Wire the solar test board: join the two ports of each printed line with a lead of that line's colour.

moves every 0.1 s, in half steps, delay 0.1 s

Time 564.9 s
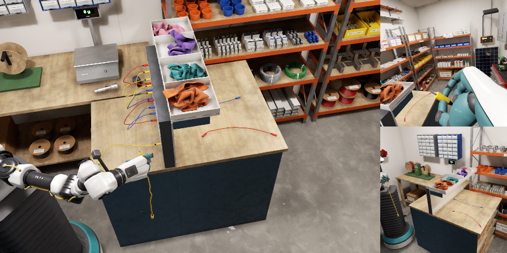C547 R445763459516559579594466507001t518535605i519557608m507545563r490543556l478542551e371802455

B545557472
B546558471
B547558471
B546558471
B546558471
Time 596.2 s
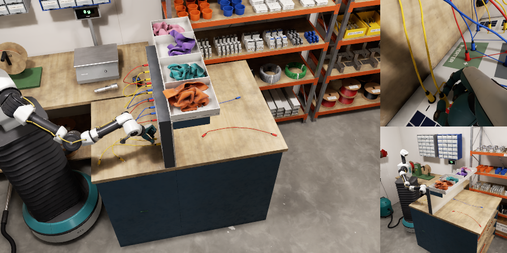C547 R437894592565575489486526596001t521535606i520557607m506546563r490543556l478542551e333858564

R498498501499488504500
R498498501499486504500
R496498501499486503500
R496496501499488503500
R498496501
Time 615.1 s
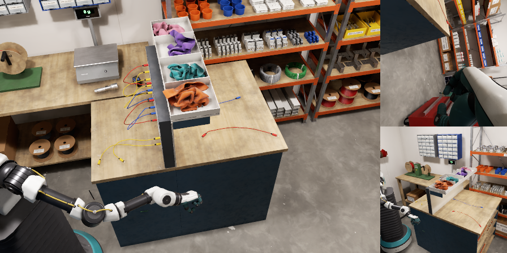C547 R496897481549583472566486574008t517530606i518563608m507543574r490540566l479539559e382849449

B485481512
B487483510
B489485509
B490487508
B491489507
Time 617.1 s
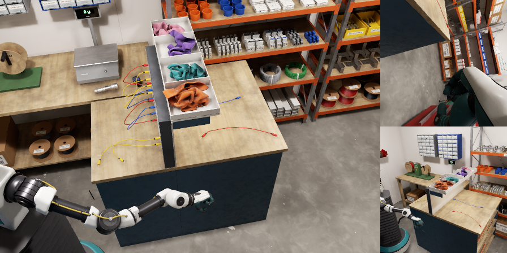C547 R509897482551583477559486580008t517530606i518563608m507543574r490540566l479539559e399849440

B497482511
B497480512
B497479513
B497477514
B497476515
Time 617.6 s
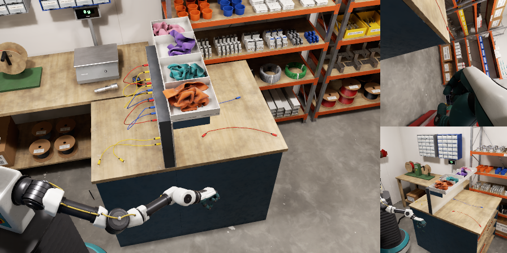C547 R517897487552583479555486582008t517530606i518563608m507543574r490540566l479539559e408849440

B496475516
B496473517
B496472517
B496470518
B495469519
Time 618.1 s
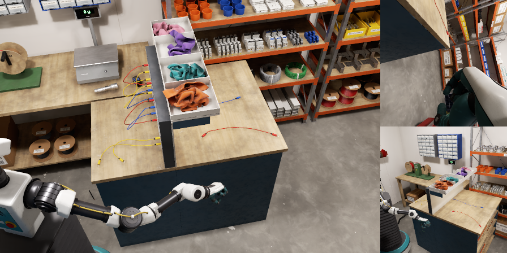C547 R528897495553583482550486585008t517530606i518563608m507543574r490540566l479539559e422849441

B495467520
B495466521
B495465521
B495465522
B495463523
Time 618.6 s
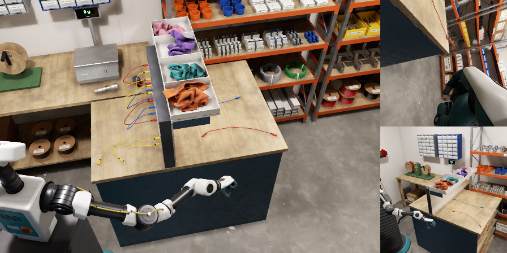C547 R539897503554583485545486588008t517530606i518563608m507543574r490540566l479539559e439849444

B495462524
B495461524
B495460524
B494459525
B494458526
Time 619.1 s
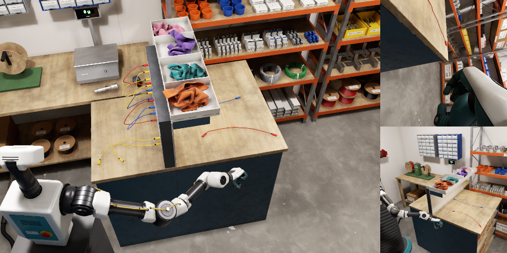C547 R555897518556583491536486592008t517530606i518563608m507543574r490540566l479539559e459849449

B494457527
B494456527
B494456527
B494455527
B494455528
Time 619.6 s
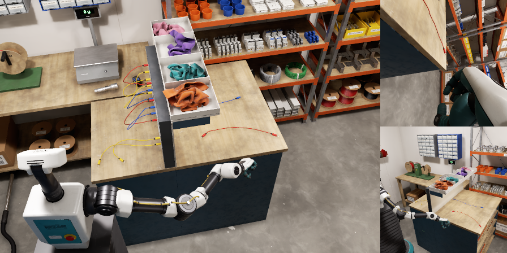C547 R569897534556583496527486595008t517530606i518563608m507543574r490540566l479539559e480849456

B494454528
B494453529
B494453529
B494453529
B493453529
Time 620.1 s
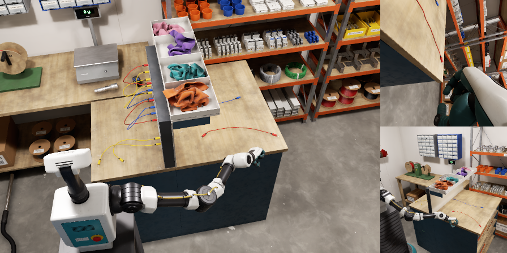C547 R583897553556583502517486598008t517530606i518563608m507543574r490540566l479539559e502849466

B493453529
B494452530
B494451530
B494452529
B493452529
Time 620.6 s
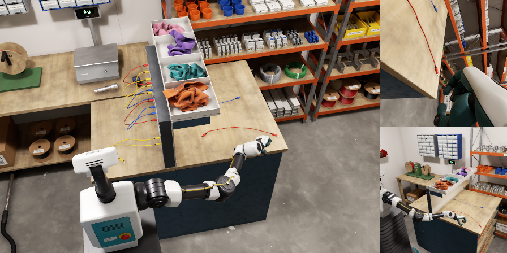C547 R594897573556583508506486599008t517530606i518563608m507543574r490540566l479539559e524849478

B493452530
B494453529
B494452529
B494452529
B493452530
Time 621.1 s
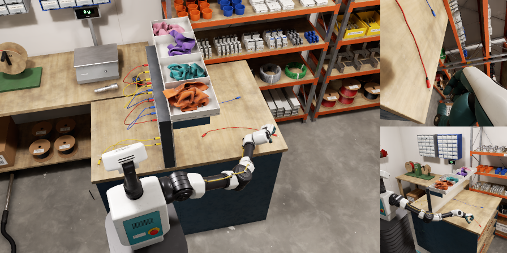C547 R604897595555583514496486599008t517530606i518563608m507543574r490540566l479539559e544849493

B494453529
B494454528
B494454528
B494454529
B494456528
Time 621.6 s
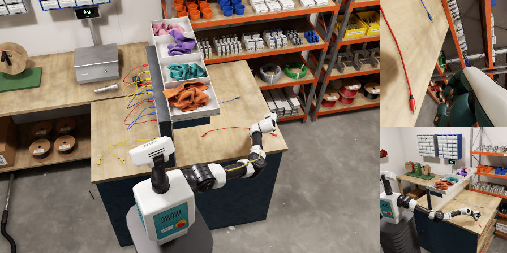C547 R611897618553583520485486598008t517530606i518563608m507543574r490540566l479539559e562849510

B494456527
B494456527
B494457526
B494458525
B494459525
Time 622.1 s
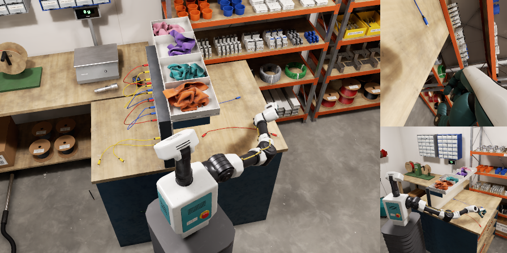C547 R615897639551583525476486596008t517530606i518563608m507543574r490540566l479539559e578849527

B495460525
B495461524
B495462524
B494463523
B495464522
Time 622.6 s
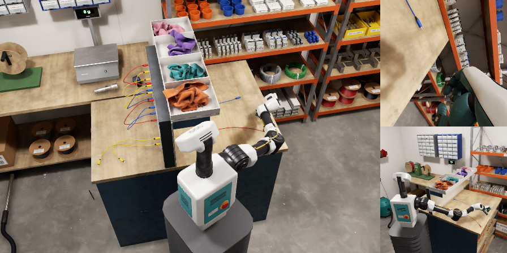C547 R617897659548583529467486593008t517530606i518563608m507543574r490540566l479539559e590849544

B495464521
B495466521
B495467521
B496469519
B496470518
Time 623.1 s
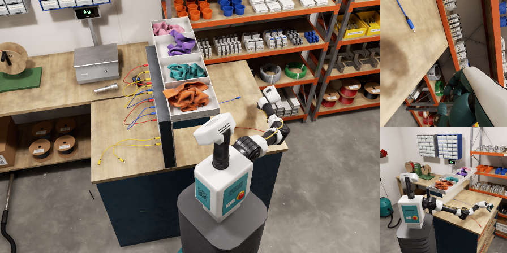C547 R618898677546583533460486590008t517530606i518563608m507543574r490540566l479539559e600849559

B496472517
B496473517
B496475516
B496476515
B497477514
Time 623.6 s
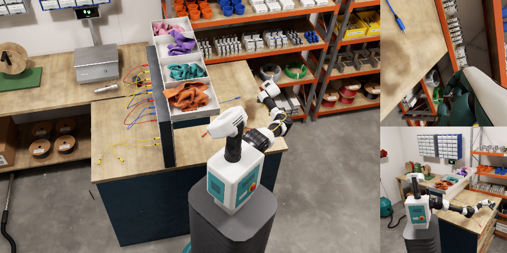C547 R617897691543583536454486588008t517530606i518563608m507543574r490540566l479539559e606849572

B497478513
B497480512
B497482512
B498483511
B498485509
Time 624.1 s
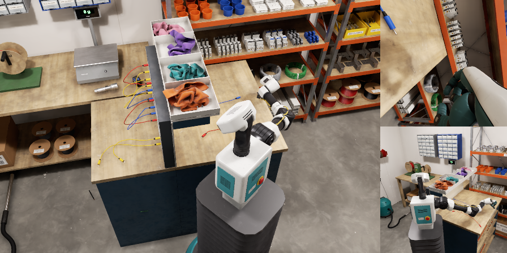C547 R616898701542583538450486586008t517530606i518563608m507543574r490540566l479539559e611849583

B498487508
B498489507
B498490506
B499491505
B499493504
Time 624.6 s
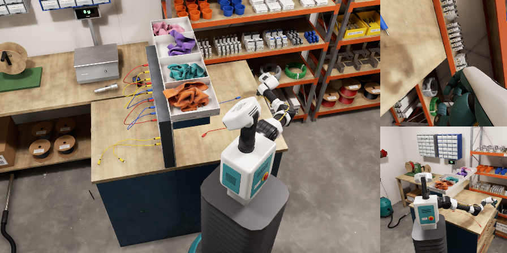C547 R615897707541583539448486584008t517530606i518563608m507543574r490540566l479539559e613849589

B499495503
B499497502
hold
hold
hold
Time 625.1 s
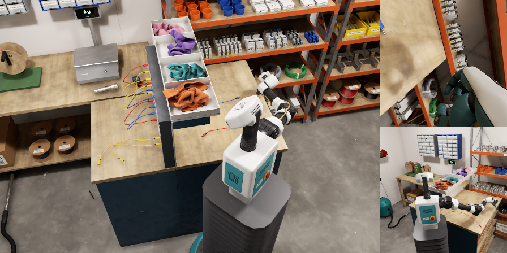C547 R615897710540583539447486583008t517530606i518563608m507543574r490540566l479539559e614849591

hold
hold
R490500495501502497500
R475504496502504493500
R445514496500504489500
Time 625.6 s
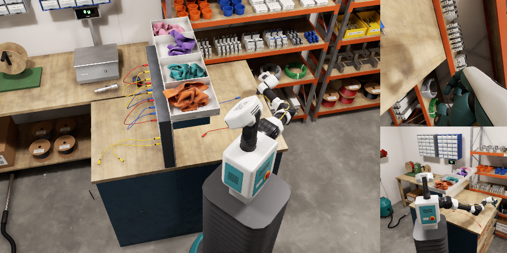C547 R615897710540583539447486584008t517530606i518563608m507543574r490540566l479539559e614849591

R416522498502504489500
R397528499502506489500
R394530500502506489500
R392532501502506489500
R396530502502506489500
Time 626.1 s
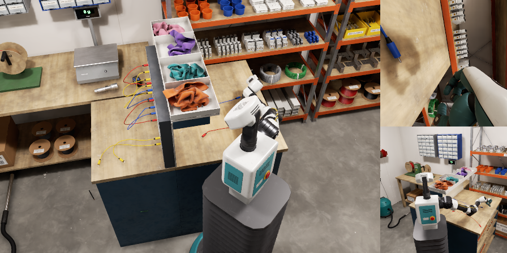C547 R594904710550578538450490586008t517530606i518563608m507543574r490540566l479539559e595861592

R408526499502504489500
R423520498502504489500
R448514498503504490500
R473504497502504493500
R494498496501502496500
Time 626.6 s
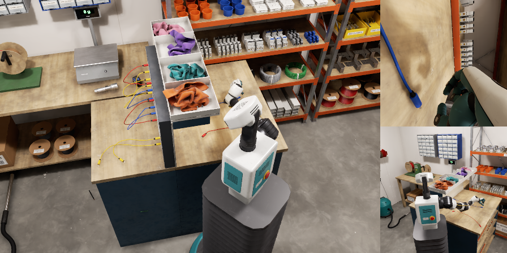C547 R572911711559572537453494588008t517530606i518563608m507543574r490540566l479539559e569861595

hold
R502494495
hold
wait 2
R502494495
R504494494
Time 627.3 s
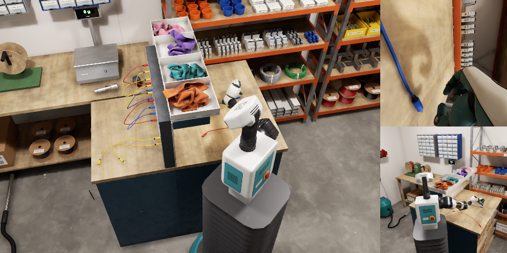C547 R571912711561571536454494588008t517530606i518563608m507543574r490540566l479539559e567860596

hold
hold
hold
R501472497502502499500
R504446501504504499500
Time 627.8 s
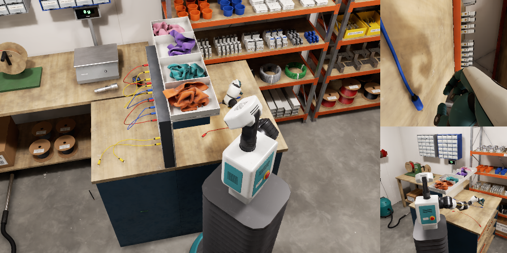C547 R572912711561571536454494588008t517530606i518563608m507543574r490540566l479539559e567860596

R506408500
R502388495
R499396492498498501500
R497426491496496501500
R495460493
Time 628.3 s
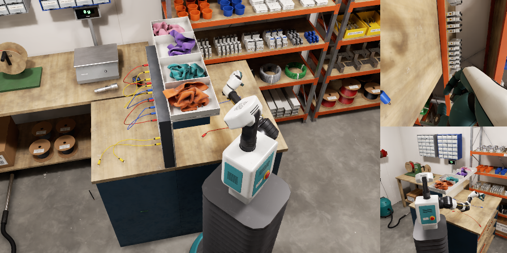C547 R572891711561570537455493589008t517530606i518563608m507543574r490540566l479539559e575861595

R499484496
hold
hold
hold
hold
R501500496
